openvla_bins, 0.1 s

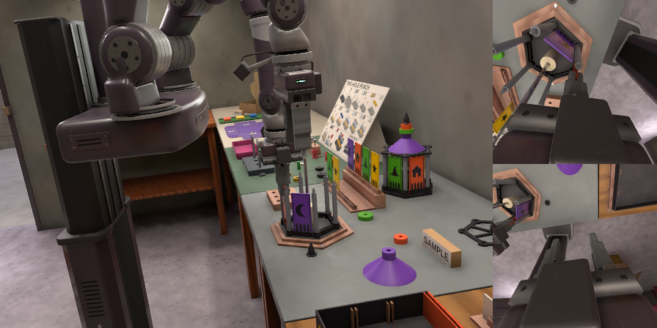R 93 -45 777, 11 96 28, 15 26 -95, 52. L 91 62 1050, 11 96 27, -99 13 -8, 1. Base. Camera 475, -11 -96 -27

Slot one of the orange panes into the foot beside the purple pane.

128 128 128 128 128 128 141 128 130 129 128 128 128 1 128 128 128
